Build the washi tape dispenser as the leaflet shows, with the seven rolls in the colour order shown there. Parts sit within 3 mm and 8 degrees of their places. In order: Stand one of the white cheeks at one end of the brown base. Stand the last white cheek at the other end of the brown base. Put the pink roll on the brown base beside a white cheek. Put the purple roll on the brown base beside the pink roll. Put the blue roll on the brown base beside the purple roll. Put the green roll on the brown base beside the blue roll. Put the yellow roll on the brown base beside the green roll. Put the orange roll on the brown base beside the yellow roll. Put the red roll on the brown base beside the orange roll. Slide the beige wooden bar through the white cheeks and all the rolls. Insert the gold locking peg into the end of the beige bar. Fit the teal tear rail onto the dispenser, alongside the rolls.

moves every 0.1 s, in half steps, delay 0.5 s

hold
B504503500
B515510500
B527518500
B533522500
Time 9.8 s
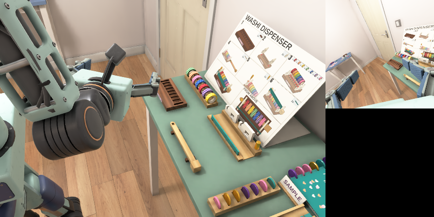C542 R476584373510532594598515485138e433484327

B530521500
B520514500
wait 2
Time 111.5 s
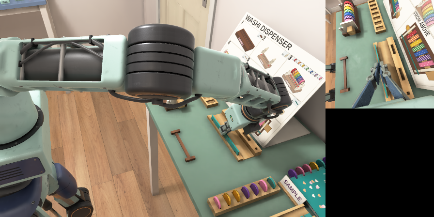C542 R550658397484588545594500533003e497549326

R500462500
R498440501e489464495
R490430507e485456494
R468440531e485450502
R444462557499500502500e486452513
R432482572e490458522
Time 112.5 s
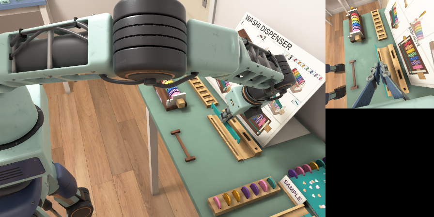C542 R545642401484588545594500533003e493536327

R425498574e496474545
R427498575e495474548
R427498573e493476552
R430498571e492478556
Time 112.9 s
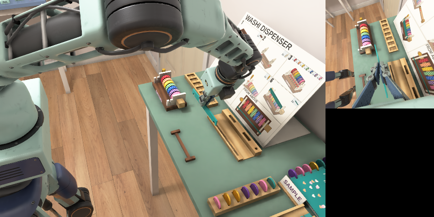C542 R531641415484588544594500533003e492530332

R432500570e492482558
R447512556e498494551
R463526542e504506543
R483528522e509516526
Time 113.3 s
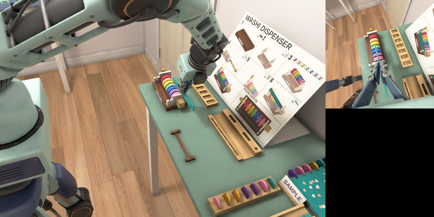C542 R515641432484588544594500533003e491524342

R498526508e507516510
R502514501e505510504
R500504500500502500500e502502501
hold
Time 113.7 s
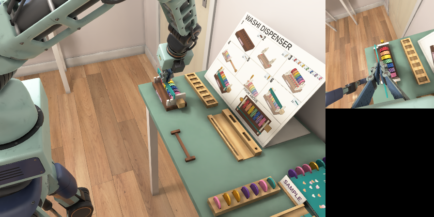C542 R501641446484588544594501533003e490521355

hold
R502508501
R504518501
R504520501
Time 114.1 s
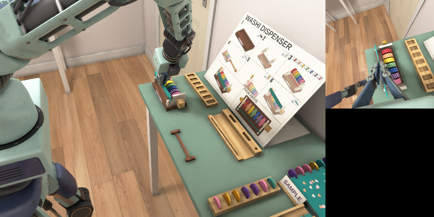C542 R499647449484588545594501533003e491524358

R502516501
R500516500
R500516500
hold
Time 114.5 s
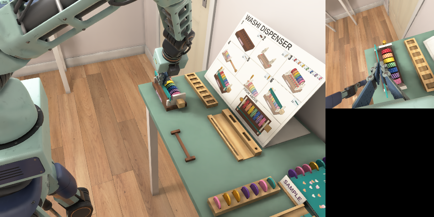C542 R499647449484588544595501532003e491524359

R500502500
hold
hold
R500500500500502500510
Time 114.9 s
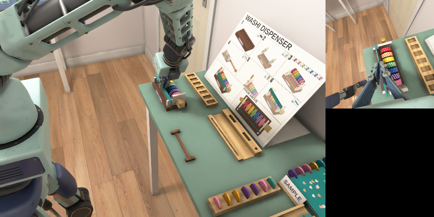C542 R500652450484588545595501532003e493527360

R500500500500502500503
R500500500500500500500
hold
hold
hold
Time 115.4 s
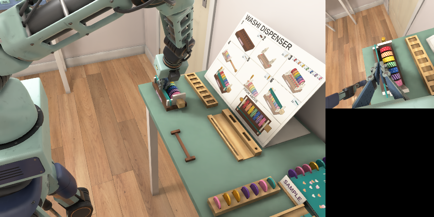C542 R500652450484588545595501532003e493528360

hold
R501486498
R501472498
R502462492
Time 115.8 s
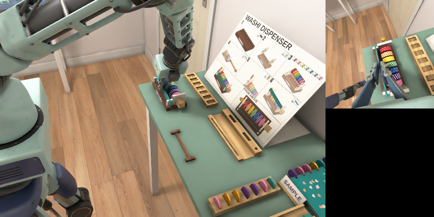C542 R500652450484588545595501532008e493528360

R504456485500500500540
R508444477500500500540
R510438472500500500540
R510442474500498500540e480472459
R507448477499498502540e481478463
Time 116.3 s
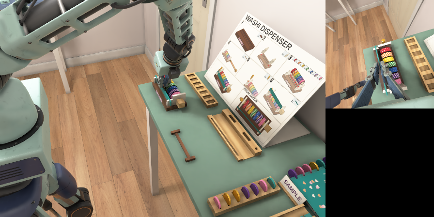C542 R500647449485588545595501532008e491524358

R505460483499500502540e484482475
R503472488
R502488494
hold
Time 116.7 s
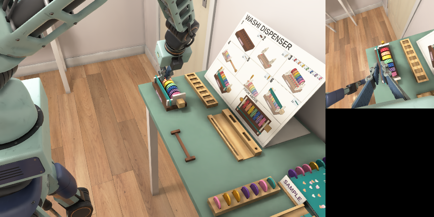C542 R502635443485588545595500532010e487516350

hold
hold
hold
hold
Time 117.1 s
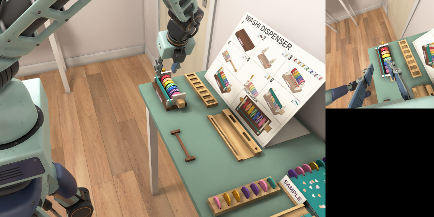C542 R503628441485588545595501532050e484513347

hold
hold
hold
hold
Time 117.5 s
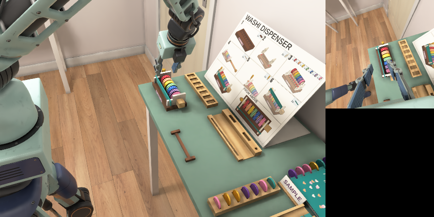C542 R503628441484588545595501532050e484513347

hold
hold
hold
hold
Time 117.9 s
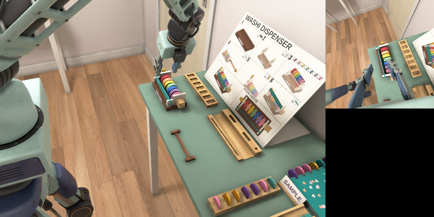C542 R503628441484588545595501532050e484513347

done
